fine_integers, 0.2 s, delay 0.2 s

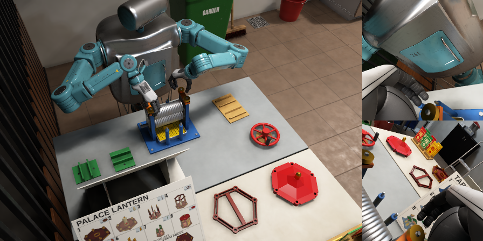R 447 -82 235, 0 0 -100, 95 31 0, 43, tips 15 17 124, 21 75 125, 4 76 125. L 384 86 236, 0 0 -100, 81 59 0, 43, tips 15 -18 124, 21 -75 125, 4 -76 125. Base. Camera 1345 -328 1246, -59 25 -76, 40 92 0
44669,-8249,23518,-18453,-25382,-34,4335,1462,1747,12400,2119,7548,12502,410,7617,12529,38367,8596,23600,-14273,-27952,16,4269,1494,-1785,12427,2132,-7535,12543,414,-7573,12495,0,0,0

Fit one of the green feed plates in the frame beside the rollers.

45175,-11112,29936,-18335,-25478,-51,6170,1483,825,12403,2119,8478,12503,410,8538,12530,36514,10596,30157,-10997,-29394,18,3577,1501,-2430,12330,2129,-6986,12442,415,-7314,12493,3,0,0
